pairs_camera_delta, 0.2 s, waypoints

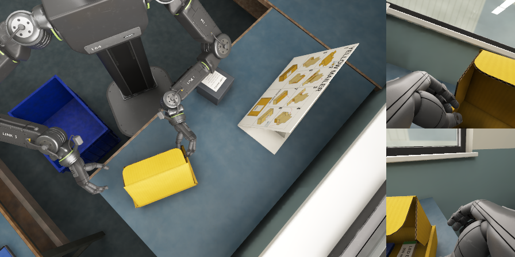R -294 165 862, 69 23 69, 3 94 -34, 52, tips 12 7 105, 18 72 105, 4 72 105, -10 72 102, -23 74 92. L -39 95 940, -23 96 18, -93 -27 25, 7, tips 13 -30 104, 18 -49 105, 3 -49 105, -11 -49 102, -23 -51 92. Base. Camera 1045, 1 -26 -96

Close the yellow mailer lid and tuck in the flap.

R: position x=+10 y=+2 z=-33 rotation rx=-3.0 ry=-4.9 rz=-4.5 grip=+1 thumb thumb_x=+0 thumb_y=-1 thumb_z=+0 index index_x=+0 index_y=+1 index_z=+0 middle middle_x=+0 middle_y=+0 middle_z=+0 ring ring_x=+0 ring_y=+0 ring_z=-1 little little_x=+0 little_y=+0 little_z=+0 | L: position x=+0 y=+0 z=+0 thumb thumb_x=+0 thumb_y=+0 thumb_z=+0 index index_x=+0 index_y=+0 index_z=+0 middle middle_x=+0 middle_y=+0 middle_z=+0 ring ring_x=+0 ring_y=+0 ring_z=+0 little little_x=+0 little_y=+0 little_z=+0 | base forward=+0 left=+0 turn_left=+0.0
